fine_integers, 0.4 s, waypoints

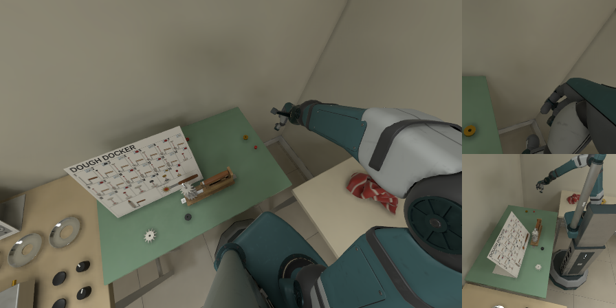R 418 422 238, -12 25 -96, 89 45 0, 24, tips 17 20 106, 17 74 108, 6 43 74. Base. Head 50 62. Camera -18 221 763, 30 36 -88, 76 -65 0
41770,42186,23830,-15184,-24664,-2156,2360,1650,2029,10621,1655,7430,10751,633,4347,7388,0,0,0,8652,10839

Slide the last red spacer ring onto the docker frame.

34347,48850,18714,-13025,-25657,-1853,1964,1631,2103,10622,1657,7052,10750,636,4333,7357,-4,0,-2,8645,10835
